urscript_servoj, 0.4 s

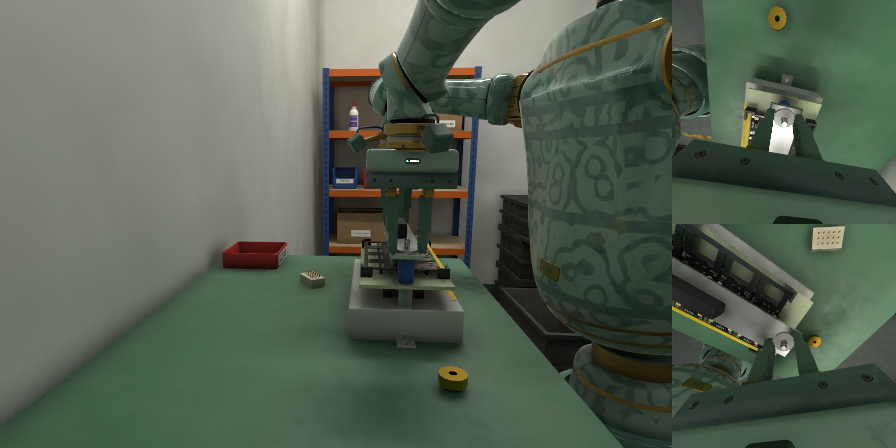R joints 110 34 -101 126 -118 98 19, 390 -111 131, 0 -1 -100, 66 -75 0, 27. L joints 114 34 -106 123 121 -91 21, 405 113 130, 1 0 -100, 100 -7 1, 27. Torso joints 252. Base. Camera 498 654 249, 0 -99 -17, -100 0 0
servoj([1.9123, 0.5998, -1.7597, 2.1910, -2.0558, 1.7078, 0.3379]) # right
rq_move(193) # right
servoj([1.9969, 0.5878, -1.8578, 2.1491, 2.1086, -1.5941, 0.3588]) # left
rq_move(193) # left
set_torso([0.252])
set_base([0.000, 0.000, 0.0000])

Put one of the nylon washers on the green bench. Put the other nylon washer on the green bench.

servoj([1.9936, 0.6604, -1.7192, 2.2002, -1.9764, 1.7661, 0.2539]) # right
rq_move(207) # right
servoj([2.0850, 0.6310, -1.8304, 2.1471, 2.2378, -1.6481, 0.3207]) # left
rq_move(206) # left
set_base([0.000, 0.000, -0.0002])
